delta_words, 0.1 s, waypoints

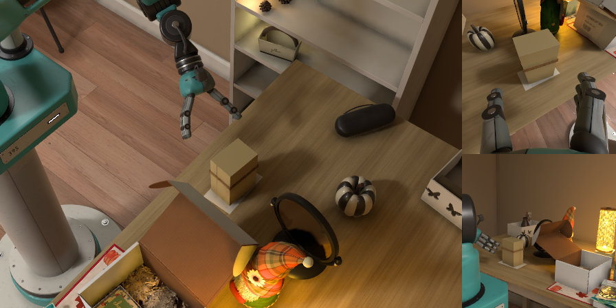R -30 1040 813, 36 57 -74, -90 -1 -44, 106, tips 0 -64 122, 19 63 123, 0 62 123, -19 62 123. Camera 1155, 1 82 57, 100 -1 0

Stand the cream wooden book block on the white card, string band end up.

done
